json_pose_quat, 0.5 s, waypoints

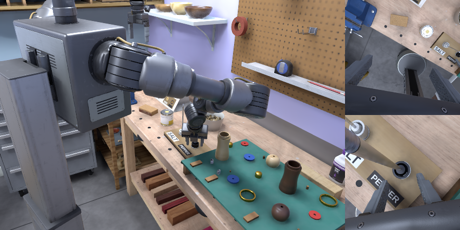R 491 -155 63, 35 24 -91, 57 -82 0, 53. L 555 290 467, 0 0 -100, 0 -100 0, 110. Base. Camera -319 -783 725, 65 61 -45, 69 -72 1
{"right": {"position": [0.491, -0.155, 0.063], "rotation": [0.064, -0.932, -0.291, -0.207], "gripper": 0.053}, "left": {"position": [0.555, 0.290, 0.467], "rotation": [0.000, 1.000, 0.000, 0.000], "gripper": 0.110}, "base": [0.000, 0.000, 0.000]}

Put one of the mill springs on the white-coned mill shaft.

{"right": {"position": [0.421, -0.236, 0.102], "rotation": [0.060, -0.939, -0.268, -0.208]}, "left": {"position": [0.555, 0.290, 0.468]}}
